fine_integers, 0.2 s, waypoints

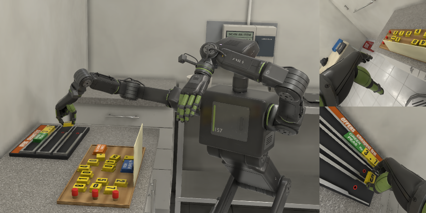R 347 -663 59, -23 1 -97, 48 -87 -13, 18, tips 15 24 124, 16 69 126, 7 45 62, -10 42 56, -22 41 51. L 426 -9 238, 0 0 -100, -100 0 0, 96, tips 15 12 123, 21 -106 124, 4 -106 125, -13 -107 122, -28 -104 102. Base. Camera 1713 714 671, -81 -53 -27, -55 83 3
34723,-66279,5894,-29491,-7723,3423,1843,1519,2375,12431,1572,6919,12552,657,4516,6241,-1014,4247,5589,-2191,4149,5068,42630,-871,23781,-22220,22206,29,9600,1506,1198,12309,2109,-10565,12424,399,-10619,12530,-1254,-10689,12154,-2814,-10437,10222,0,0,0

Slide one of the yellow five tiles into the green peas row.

34815,-72040,5768,-29515,-7576,3415,303,1618,4092,12033,1767,5219,12116,660,4435,6296,-1025,4270,5563,-2152,4150,5064,42646,-858,23770,-22220,22204,31,9600,1506,1198,12309,2109,-10565,12424,399,-10619,12530,-1254,-10689,12154,-2814,-10437,10222,9,5,0
